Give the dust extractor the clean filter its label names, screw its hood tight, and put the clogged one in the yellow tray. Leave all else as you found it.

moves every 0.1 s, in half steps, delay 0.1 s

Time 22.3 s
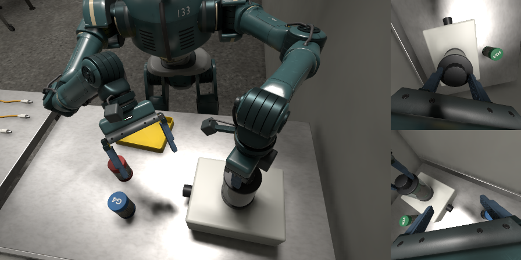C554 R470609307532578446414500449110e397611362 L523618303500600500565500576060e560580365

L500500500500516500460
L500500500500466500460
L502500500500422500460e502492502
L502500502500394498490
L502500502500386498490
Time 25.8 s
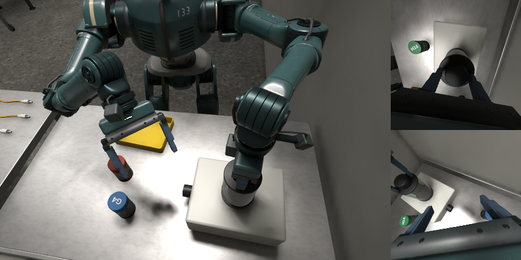C554 R470609307532578446414500449110e397611362 L523617303500600500461500408061e560577366

L500498500500614502500
L502500500500614500500
L502500500498614500500
L500500500500612502500
L500500500500612502500
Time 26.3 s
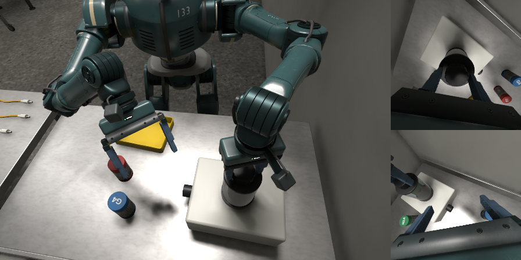C554 R470609307532578446414500449110e397611362 L523617303500600500400500490061e560578366

L498500500500614502500
L500500500500614502500
L500500500500614500500
L500500500500614500500
L500500500500614502500
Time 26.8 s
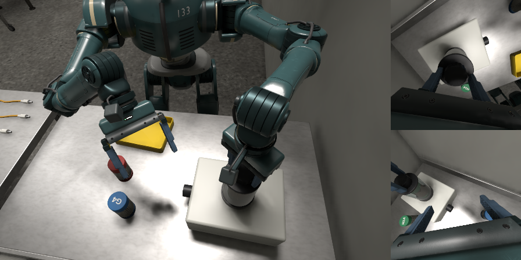C554 R470609307532578446414500449110e397611362 L523617303500600500443500582061e560579365

L500500500500614502500
L500500500500614502500
L500500500500612502500
L500500500500610502500
L500500500500600500500
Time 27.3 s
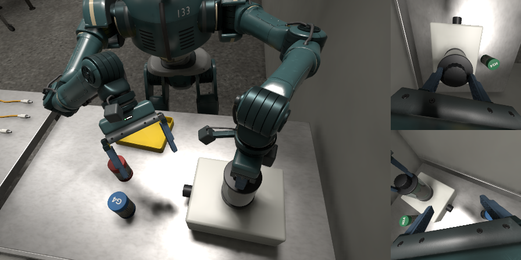C554 R470609307532578446414500449110e397611362 L523617303500600500544500590061e560580365

L500500500500578500460
L500500500500530500460
L500500500500480500460
L500500500500434500460
L502500500500402498490e500490502
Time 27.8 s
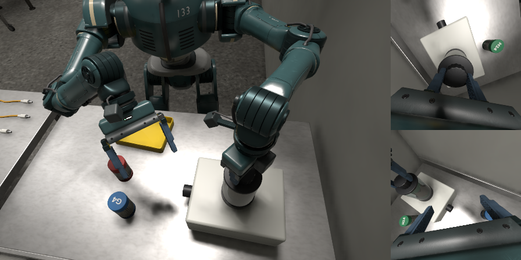C554 R470609307532578446414500449110e397611362 L522617302500600500569500573048e560580365

L504500502500386498490
L504500502502384498490
L504500502502384498500
L504500504502384498500
L504500504502384498500
